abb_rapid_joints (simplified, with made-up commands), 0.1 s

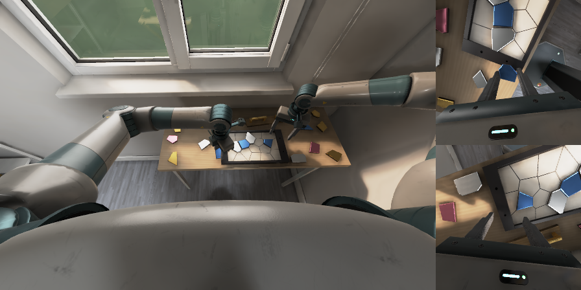R joints 89 55 -121 111 -104 61 -95, 516 -339 53, 0 0 -100, 42 91 0, 84. L joints 59 15 -86 116 -119 99 38, 416 -20 63, -1 0 -100, -87 -50 0, 49. Torso joints 792. Base. Camera 120 -3 698, 47 -1 -88, -2 -100 0
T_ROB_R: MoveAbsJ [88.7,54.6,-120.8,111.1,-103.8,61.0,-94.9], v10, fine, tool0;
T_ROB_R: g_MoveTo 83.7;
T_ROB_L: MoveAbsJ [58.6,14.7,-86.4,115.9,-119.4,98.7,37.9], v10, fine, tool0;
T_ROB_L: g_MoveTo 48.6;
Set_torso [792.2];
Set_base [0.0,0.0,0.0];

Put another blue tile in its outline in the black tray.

T_ROB_R: MoveAbsJ [89.4,59.4,-120.8,102.0,-98.0,59.4,-106.8], v400, fine, tool0;
T_ROB_L: MoveAbsJ [57.5,6.7,-84.4,107.5,-121.1,100.5,63.3], v400, fine, tool0;
T_ROB_L: g_MoveTo 38.8;
Set_torso [793.6];
